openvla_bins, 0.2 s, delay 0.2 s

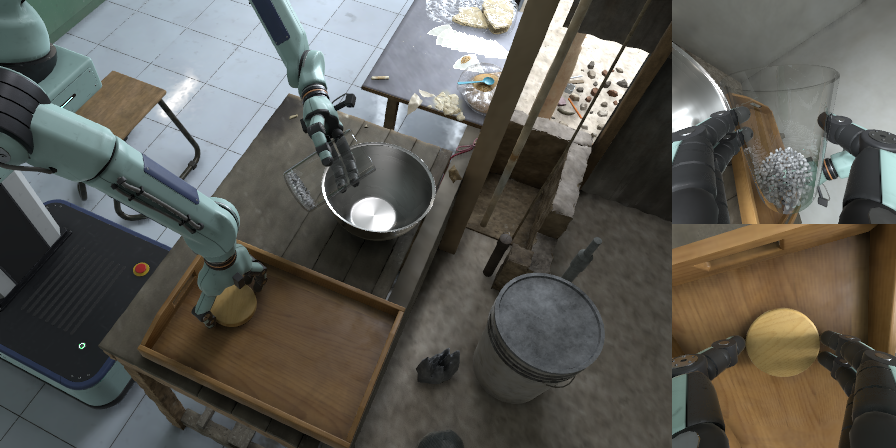R -220 161 1155, -4 56 83, 65 -61 44, 99, tips 0 -63 177, 15 58 178, -15 59 178. L 3 -111 1111, 25 86 -44, -38 -34 -86, 88, tips 0 56 176, 15 -54 178, -15 -55 178. Camera 1096, 3 -56 -83

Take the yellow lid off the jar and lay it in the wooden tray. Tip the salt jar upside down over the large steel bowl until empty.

125 114 98 128 128 128 210 128 127 128 128 130 128 128 130 128 129 129 131 119 103 141 123 128 128 128 128 128 128 128 128 128
